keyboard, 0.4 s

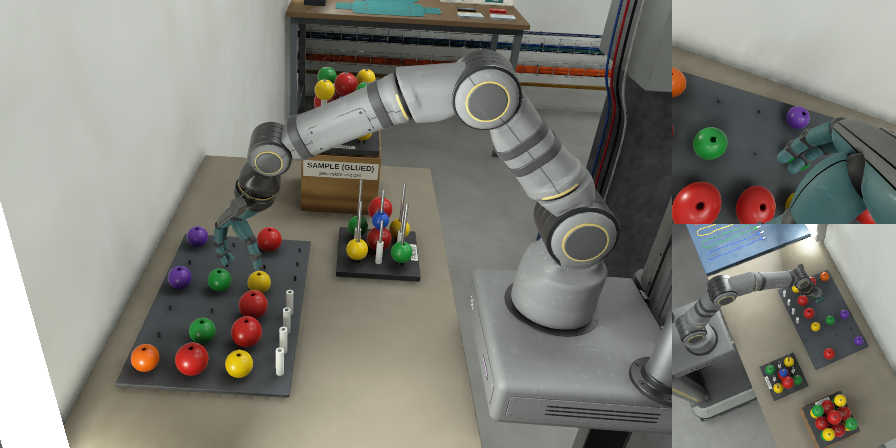R -132 597 837, 19 96 -22, -77 28 57, 61, tips 13 2 105, 18 76 106, 3 76 105. Base. Camera 747, 2 53 85, 100 -4 0

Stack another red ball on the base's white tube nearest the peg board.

> a43 f36 s67 i1 l2
